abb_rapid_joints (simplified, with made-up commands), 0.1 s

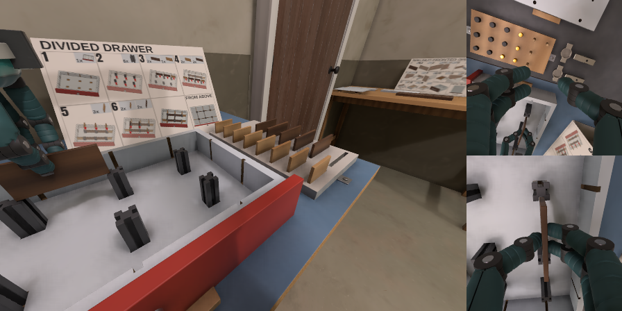R joints 108 22 -85 82 96 -79 72, 451 78 86, 6 0 -100, 99 16 6, 0, tips 0 -9 145, 12 9 146, -12 8 146. L joints 107 97 -81 110 -69 95 61, 393 366 234, 0 -1 -100, 91 41 0, 31, tips 0 25 145, 12 -23 147, -12 -23 147. Torso joints 473. Base. Head -30 30. Camera 186 -46 189, 75 -44 -50, -50 -86 0
T_ROB_R: MoveAbsJ [107.7,22.5,-85.2,81.8,95.9,-79.4,71.7], v10, fine, tool0;
T_ROB_R: g_MoveTo 0.0;
T_ROB_R: Set_thumb [0.0,-8.6,144.5];
T_ROB_R: Set_index [11.5,8.6,145.8];
T_ROB_R: Set_middle [-11.5,8.2,146.5];
T_ROB_L: MoveAbsJ [107.1,96.9,-80.5,110.4,-68.9,94.5,61.2], v10, fine, tool0;
T_ROB_L: g_MoveTo 30.7;
T_ROB_L: Set_thumb [0.0,24.6,145.4];
T_ROB_L: Set_index [11.5,-23.3,146.8];
T_ROB_L: Set_middle [-11.5,-23.0,146.7];
Set_torso [473.0];
Set_base [0.0,0.0,0.0];
Set_head [-30.3,30.0];

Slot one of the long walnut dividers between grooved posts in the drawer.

T_ROB_R: MoveAbsJ [107.5,22.4,-85.3,81.7,95.8,-79.2,71.7], v20, fine, tool0;
T_ROB_R: g_MoveTo 0.4;
T_ROB_R: Set_thumb [0.0,11.5,133.1];
T_ROB_R: Set_index [11.5,-7.4,137.7];
T_ROB_R: Set_middle [-11.5,-9.8,137.3];
T_ROB_L: g_MoveTo 31.1;
T_ROB_L: Set_thumb [0.0,25.1,145.4];
T_ROB_L: Set_index [11.5,-24.3,146.8];
T_ROB_L: Set_middle [-11.5,-24.0,146.6];
Set_base [0.1,-0.1,0.0];
Set_head [-30.2,30.0];
